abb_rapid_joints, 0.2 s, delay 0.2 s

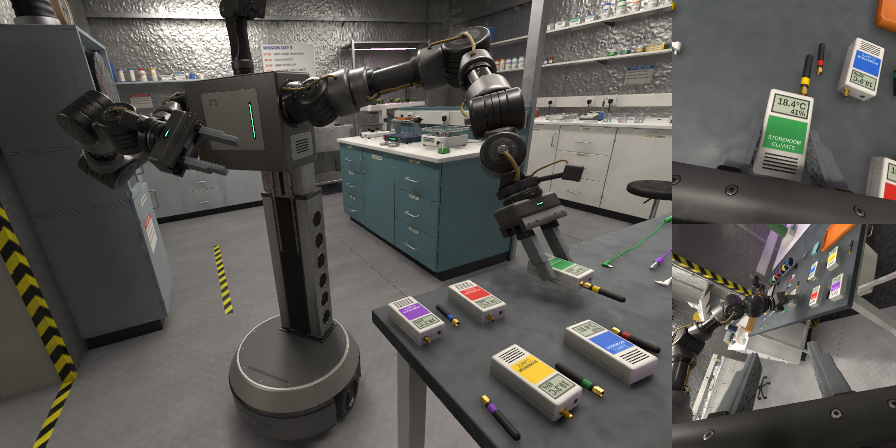R joints 69 -11 -49 76 -61 5 106, 454 281 1142, -25 93 -27, 69 -2 -72, 51. L joints 40 107 -71 94 -35 -16 137, 314 826 939, 33 48 -81, 83 -56 0, 44. Torso joints 734. Camera 897 736 1223, -82 -45 -35, -45 89 -7
T_ROB_R: MoveAbsJ [69.3,-11.1,-49.2,75.9,-60.8,4.7,105.7], vmax, fine, tool0;
T_ROB_R: g_MoveTo 50.5;
T_ROB_L: MoveAbsJ [39.8,107.2,-71.1,94.4,-35.3,-15.8,137.4], vmax, fine, tool0;
T_ROB_L: g_MoveTo 44.3;
Set_torso [733.6];

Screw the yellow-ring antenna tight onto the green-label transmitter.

T_ROB_R: MoveAbsJ [69.2,-11.1,-49.2,75.9,-60.9,4.8,105.7], vmax, fine, tool0;
T_ROB_L: MoveAbsJ [39.0,105.0,-74.3,92.8,-31.7,-16.8,137.5], vmax, fine, tool0;
T_ROB_L: g_MoveTo 34.4;
